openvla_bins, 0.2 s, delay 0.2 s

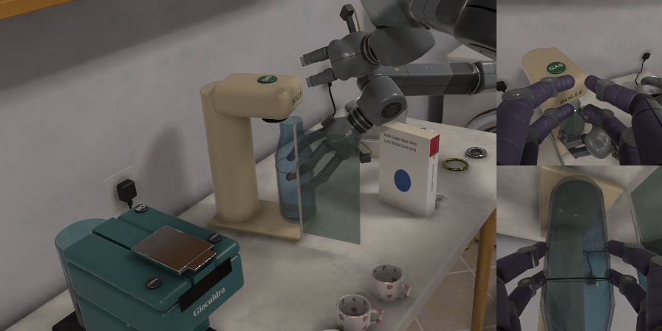R 122 15 1367, -70 61 38, -8 46 -89, 74, tips 22 -49 176, 22 44 175, -22 45 176, -22 -53 176. L 149 -204 1184, -43 3 90, 86 -31 41, 12, tips 22 16 176, 22 -15 176, -22 -16 176, -22 16 176. Camera 794, -10 -89 -45

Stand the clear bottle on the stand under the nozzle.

118 130 132 128 128 128 100 128 128 128 128 128 128 128 128 128 128 128 128 128 128 128 128 128 128 20 128 128 128 128 128 128 128 128 128 128 128 128
